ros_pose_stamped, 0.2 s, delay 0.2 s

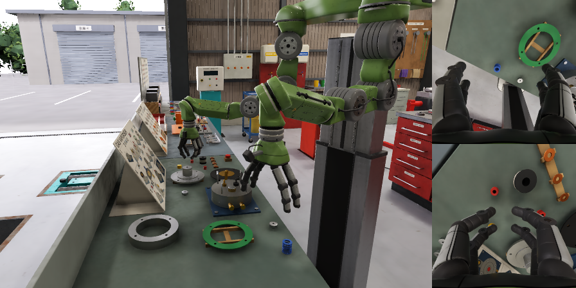R 410 -518 57, 0 1 -100, -55 83 1, 26, tips 18 -21 146, 18 21 146, -18 21 146, -18 -21 147. L 537 238 185, 0 -1 -100, 15 -99 1, 126, tips 18 74 147, 18 -74 147, -18 -74 147, -18 74 147. Base. Camera 996 768 519, -48 -83 -28, -87 50 -1
right_pose: {position: {x: 0.4104, y: -0.5181, z: 0.0570}, orientation: {x: -0.290, y: 0.957, z: 0.005, w: 0.004}}
right_gripper: {position: 0.0265}
right_thumb: {thumb_x: 0.0185, thumb_y: -0.0213, thumb_z: 0.1463}
right_index: {index_x: 0.0184, index_y: 0.0212, index_z: 0.1462}
right_middle: {middle_x: -0.0184, middle_y: 0.0209, middle_z: 0.1461}
right_ring: {ring_x: -0.0184, ring_y: -0.0215, ring_z: 0.1470}
left_pose: {position: {x: 0.5373, y: 0.2381, z: 0.1845}, orientation: {x: 0.997, y: 0.073, z: -0.001, w: 0.003}}
left_gripper: {position: 0.1261}
left_thumb: {thumb_x: 0.0184, thumb_y: 0.0740, thumb_z: 0.1466}
left_index: {index_x: 0.0184, index_y: -0.0741, index_z: 0.1465}
left_middle: {middle_x: -0.0184, middle_y: -0.0741, middle_z: 0.1465}
left_ring: {ring_x: -0.0184, ring_y: 0.0741, ring_z: 0.1465}
base: {forward: 0.0000, left: 0.0000, turn_left: 0.000}

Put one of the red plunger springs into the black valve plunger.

right_pose: {position: {x: 0.4031, y: -0.5566, z: 0.0364}, orientation: {x: -0.117, y: 0.993, z: -0.003, w: 0.002}}
right_gripper: {position: 0.0270}
right_thumb: {thumb_x: 0.0185, thumb_y: -0.0217, thumb_z: 0.1463}
right_index: {index_x: 0.0184, index_y: 0.0215, index_z: 0.1463}
right_middle: {middle_x: -0.0184, middle_y: 0.0211, middle_z: 0.1462}
right_ring: {ring_x: -0.0184, ring_y: -0.0214, ring_z: 0.1471}
left_pose: {position: {x: 0.5371, y: 0.2378, z: 0.1846}, orientation: {x: 0.997, y: 0.073, z: -0.001, w: 0.003}}
base: {forward: 0.0001, left: 0.0000, turn_left: 0.000}
